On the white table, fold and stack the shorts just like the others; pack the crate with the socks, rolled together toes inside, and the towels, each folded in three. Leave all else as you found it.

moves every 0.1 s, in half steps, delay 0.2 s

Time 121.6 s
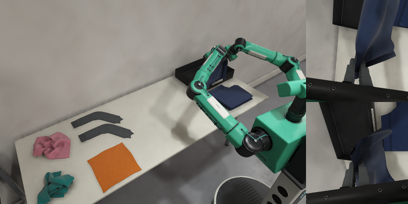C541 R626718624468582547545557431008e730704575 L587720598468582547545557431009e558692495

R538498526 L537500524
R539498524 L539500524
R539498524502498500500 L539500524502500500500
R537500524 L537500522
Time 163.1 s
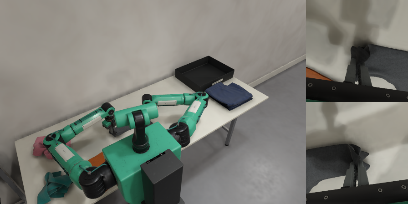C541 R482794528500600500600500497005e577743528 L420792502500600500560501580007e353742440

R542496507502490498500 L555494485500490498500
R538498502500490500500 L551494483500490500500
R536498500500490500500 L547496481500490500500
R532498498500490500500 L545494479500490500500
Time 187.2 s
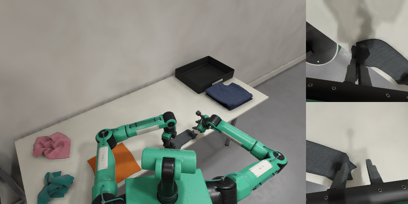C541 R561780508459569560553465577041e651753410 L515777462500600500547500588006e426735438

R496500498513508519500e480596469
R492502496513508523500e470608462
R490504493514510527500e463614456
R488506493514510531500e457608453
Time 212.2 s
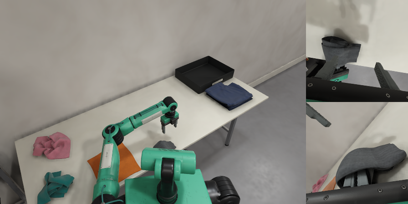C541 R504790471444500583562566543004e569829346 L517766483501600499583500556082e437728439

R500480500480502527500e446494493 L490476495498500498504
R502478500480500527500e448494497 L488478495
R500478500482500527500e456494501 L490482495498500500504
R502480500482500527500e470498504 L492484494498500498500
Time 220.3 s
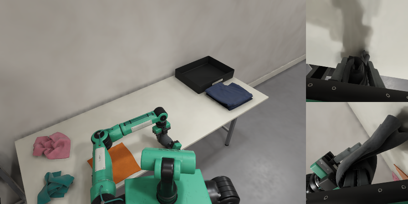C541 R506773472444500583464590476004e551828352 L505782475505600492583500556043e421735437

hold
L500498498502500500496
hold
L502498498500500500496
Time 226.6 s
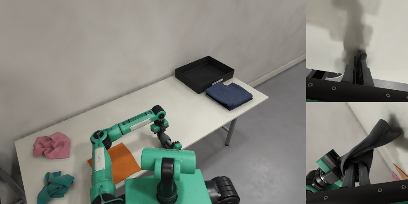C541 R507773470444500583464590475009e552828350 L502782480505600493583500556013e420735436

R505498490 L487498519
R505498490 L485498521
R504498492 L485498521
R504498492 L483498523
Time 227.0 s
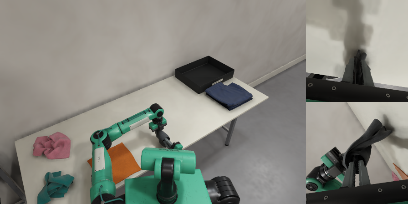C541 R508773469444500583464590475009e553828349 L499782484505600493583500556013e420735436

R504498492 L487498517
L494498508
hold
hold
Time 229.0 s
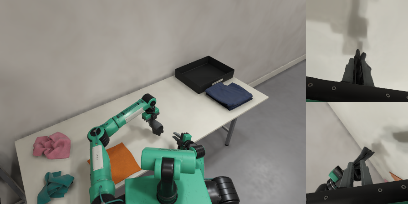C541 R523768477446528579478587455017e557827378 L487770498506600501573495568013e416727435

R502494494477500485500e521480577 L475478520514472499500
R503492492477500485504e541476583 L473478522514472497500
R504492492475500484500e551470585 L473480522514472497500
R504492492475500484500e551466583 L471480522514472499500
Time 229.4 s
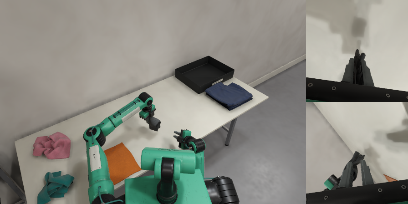C541 R524767477449543575486581444017e559824389 L483766503506599510560488579013e412726434

R505492490475500484500e547462579 L471480522512472499500
R505494488477500485504e541460575 L469480522512472499500
R505492488477500485500e546456571 L467480522514472499500
R505490488477498485500e597434580 L467480522514472499500
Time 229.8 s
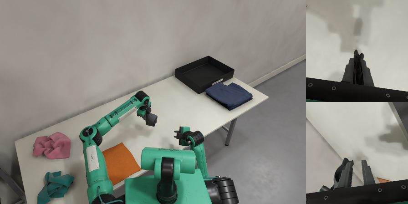C541 R525766475456563564496570429025e571816410 L476762509504598522541479589013e408723432

R507490488477498485500e637408585 L467482522514472499500
R511494487477500485504e635396577 L469484522514472499500
R509494485475500484500e606394567 L465482522514472499500
R507492482475498484500e583398555 L461482522514472497500
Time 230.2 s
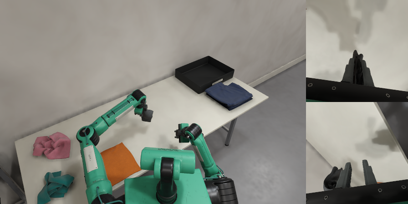C541 R526765473464576554503559419025e588804423 L470759513500595530524471592013e405722431

R505492482475498486500e563402544 L458484523514472497500
R505492480475498486504e552408537 L458484523514472499500
R507492480475500486500e540412533 L458484523514472499500
R509492481475500484500e530418530 L458486523514472499500
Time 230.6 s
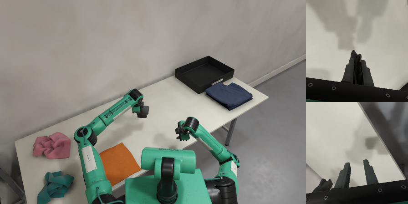C541 R528764470475589538509541409033e609778436 L461756519493591540503460592013e402720430

R507490480475498484500e522422525 L456488523514472499500
R507490478477498485505e519426521 L454490523514472499500
R507490478477500487500e517428517 L454488523514472499500
R509492479475500484500e509432517 L452490523514472499500
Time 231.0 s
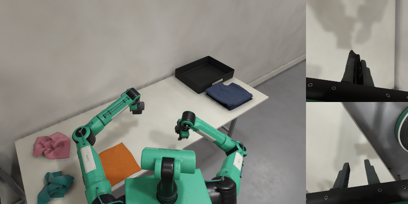C541 R530762467486597521513523404038e614761442 L452753525485587546484452586013e401720429

R509492479475500484500e507436514 L452490523514472499500
R509490479477500487500e507442510 L453494521512474499500
R507492484485500491500e504462506 L467494514508482499500
L488496503
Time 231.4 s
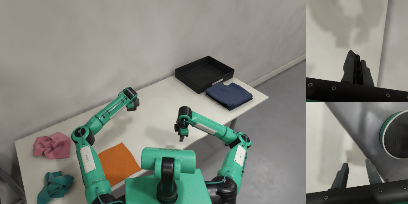C541 R532761462497600505515505401038e616747445 L443752530476583550467444576013e400720429

L498498498502498500500
hold
hold
hold
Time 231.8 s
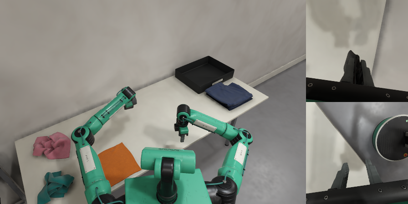C541 R533760461500600500515500401038e616745445 L440752532474582551463443573013e400720429

B500499500
B501498500
B502498500
B502497500
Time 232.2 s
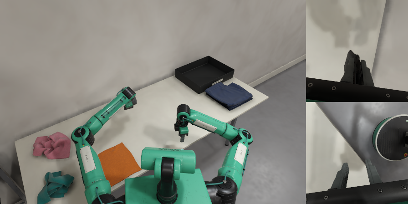C541 R533760461500600500515500401038e616745445 L440752532474582551463443573013e400720429

L500498498 B502496501
B503495501
B504495500
B504494500
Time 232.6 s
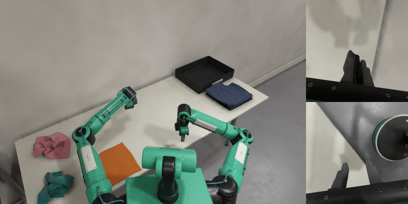C541 R534760463500600500515500401038e618745447 L441752533474582551463443573013e402720430

B504493501
B504493501
B505492501
B505492501
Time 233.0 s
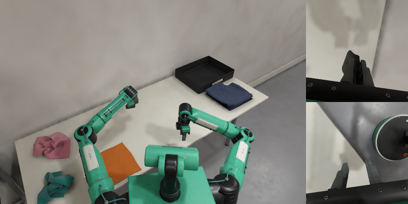C541 R536761465500600500515500401038e620745449 L443752535474582551463443573013e404720432

B505491501
B505491500
B506491501
B506491501
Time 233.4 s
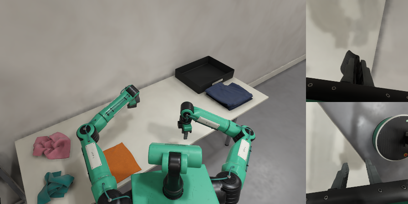C541 R539760467500600500515500401038e623745452 L446752537474582551463443573013e407720434

R498498498 B506490501
B506490501
B506491501
B505491500
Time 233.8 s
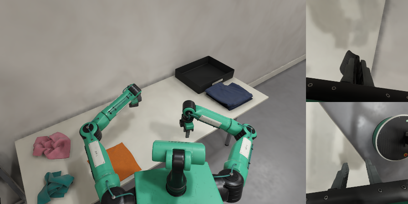C541 R542760470500600500515500401038e625745454 L448752540474582551463443573013e409720436

B505491500
B506491501
B506491501
B505491501
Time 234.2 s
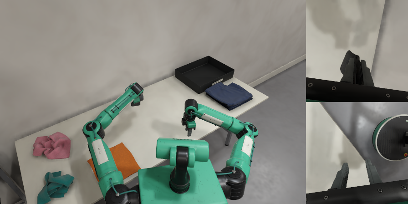C541 R545760473500600500516500401038e629745458 L452752543474582551462443573013e413720440

B505492501
B505492501
B504493501
B504494501
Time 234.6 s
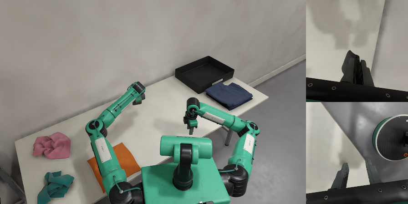C541 R548760476500600500516500401038e632745461 L455752545473582551462443573013e416720442

B504494500
B503494500
B502495500
B502497500
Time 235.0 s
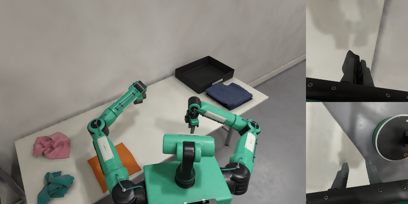C541 R550760478500600500516500401038e634745463 L456752547473582551462443573013e418720444

B502497500
hold
B501499501
hold
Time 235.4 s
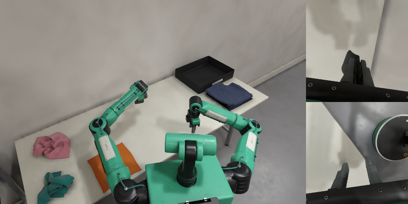C541 R552760479500600500516500401038e635745464 L458752548473582551462443573013e420720445

B501499500
hold
B501498500
B501497500
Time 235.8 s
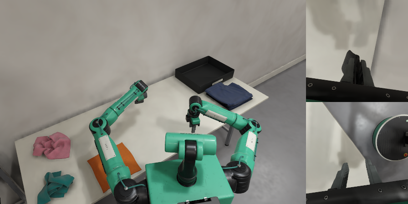C541 R552760480500600500516500401038e636745465 L458752549473582551462443573013e420720445

B502496501
B503496501
B503495500
B503494500
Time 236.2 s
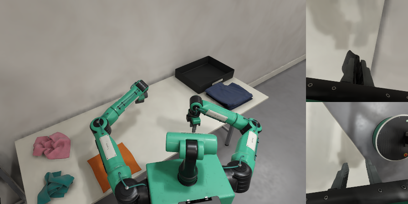C541 R553760480500600500516500401038e637745466 L459752549473582551462443572013e421720446

B504494501
B505493501
B505493500
B505492501
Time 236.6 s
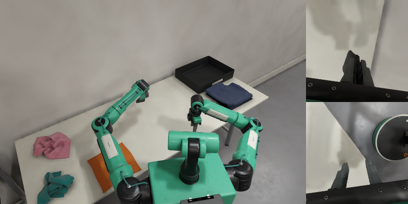C541 R555760482500600500516500401038e638745467 L460752551473582551462443572013e422720447

B505492501
B505491501
B505491500
B506491501
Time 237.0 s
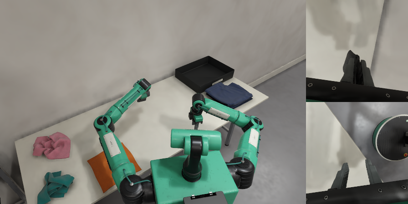C541 R557760485500600500517500401038e641745471 L463752554473582551462443572013e426720450

B506491501
B506490501
B506490501
B506490501
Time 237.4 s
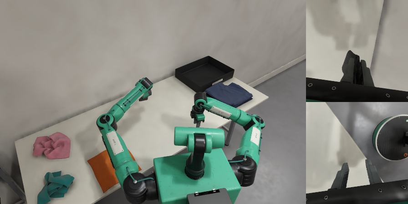C541 R560760488500600500517500401038e645745474 L466752557473582551461443572013e429720453

B506491501
B505491501
B505491501
B505491501
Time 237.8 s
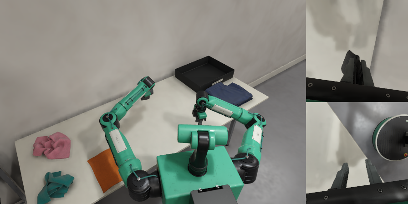C541 R563760491500600500517500401038e647745477 L469752559473582551461443572013e431720455

B506491500
B505492500
B505492501
B504493501
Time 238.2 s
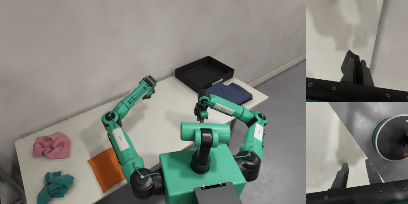C541 R567760494500600500517500402038e651745481 L472752562473582551461443572013e435720458

B504494501
B503495500
B503495500
B503495500
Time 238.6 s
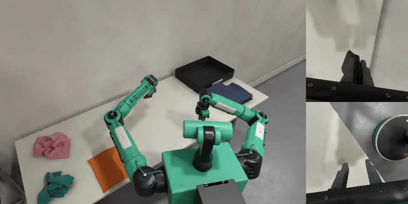C541 R569760496500600500518500402038e653745483 L474752564472582550461443572013e437720460

B503496501
B502497501
hold
B500499500
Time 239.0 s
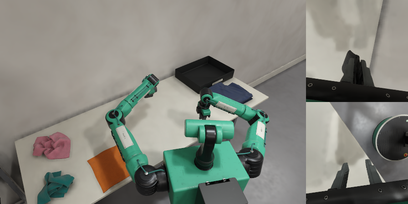C541 R570760498500600500518500402038e654745484 L475752566472582550461443572013e439720461

hold
B501499500
hold
B501498500
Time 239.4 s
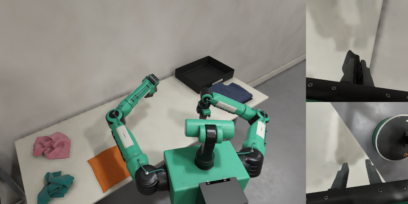C541 R571760498500600500518500402038e654745485 L476752566472582550461443572013e439720462

B501497500
B502496500
B503496500
B503495501
